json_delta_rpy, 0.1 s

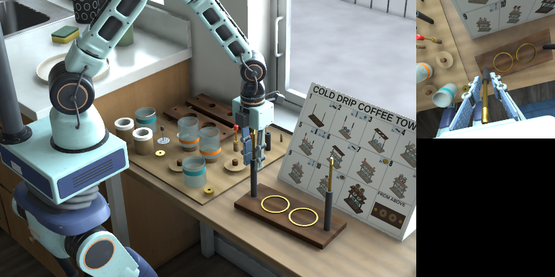R 397 -260 882, 0 0 -100, 0 -100 0, 28. Base. Camera -689 -1292 1881, 57 63 -53, 73 -69 -4

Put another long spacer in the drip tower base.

{"arm": {"grip": 0.22}}
